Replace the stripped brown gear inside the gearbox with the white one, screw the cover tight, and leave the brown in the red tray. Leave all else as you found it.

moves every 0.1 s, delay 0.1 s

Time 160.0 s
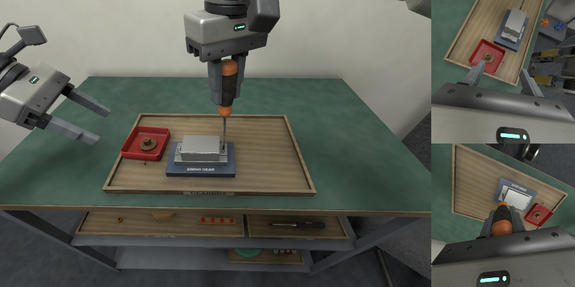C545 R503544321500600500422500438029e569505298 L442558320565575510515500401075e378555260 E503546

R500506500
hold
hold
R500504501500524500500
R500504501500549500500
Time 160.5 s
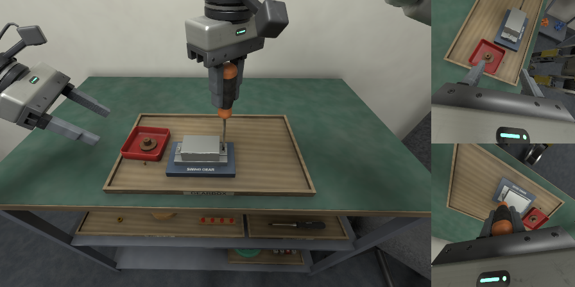C545 R503545321500600500423500436029e569505298 L442558320565575510515500401075e378555260 E503546

R500504501500560500500
R500504501500560500500
R501504501500560500500e501490496
R501504501500560500500e501489496
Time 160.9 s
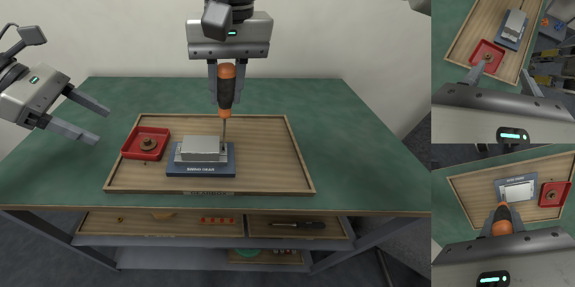C545 R503545322500600500401500517029e569502297 L442558320565575510515500401075e378555260 E503546

R501504500500561500500e501490496
R501504500500561500500e500490496
R501504500500560500500
R500504500500560499500
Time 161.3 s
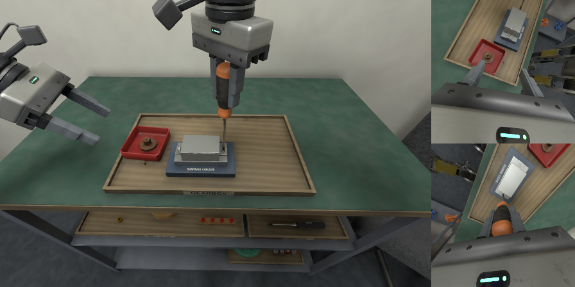C545 R503544322500600500441500580029e570498295 L442558320565575510515500401075e378555260 E503546

R500504500500561499500
R501504500500561500500
R501504500500560500500e500488494
R501504500500560500500e498486493
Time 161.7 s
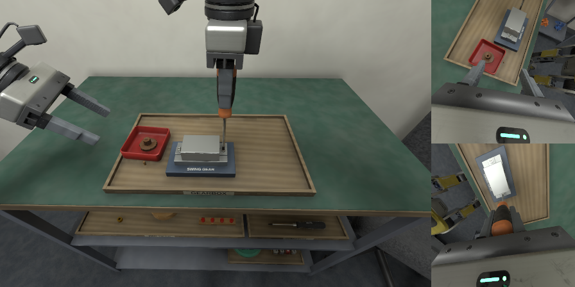C545 R503544322500600500523500597029e569494293 L442558320565575510515500401075e379555260 E503546

R500504500500561500500e497487493
R500504500500561500500e496487493
R500504500500560500500
R500504500500560500500
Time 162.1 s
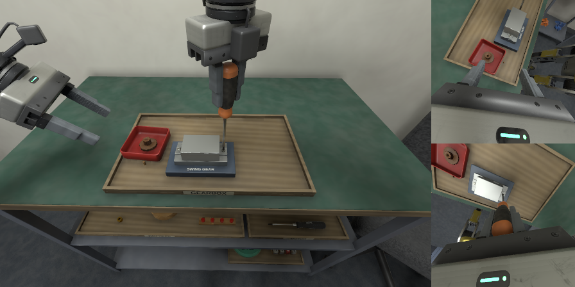C545 R503544321500600500589500546029e568488290 L442558320565575510515500401075e378555260 E503546

R500504500500561500500
R500504500500562500500
R500504500500562500500e491484490
R500504500500562500500
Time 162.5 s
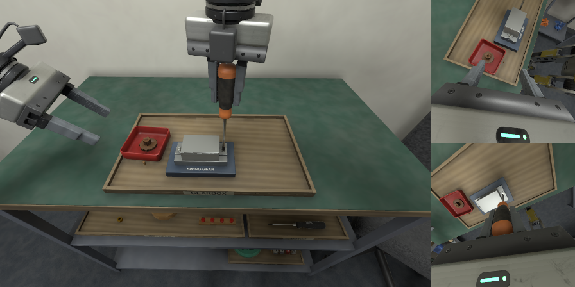C545 R503545321500600500593500463029e566483287 L442558320565575510515500401075e378555260 E503546

R500504500500562500500
R500504501499559500500
R500504501499539500500
hold
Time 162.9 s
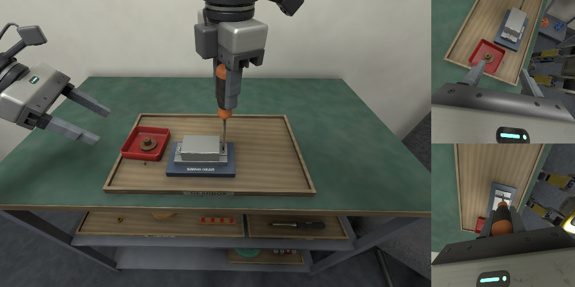C545 R503545321500600500535500406029e562477283 L442558320565575510515500401075e378555260 E503546

R500504500500506499500
hold
R501504500
hold
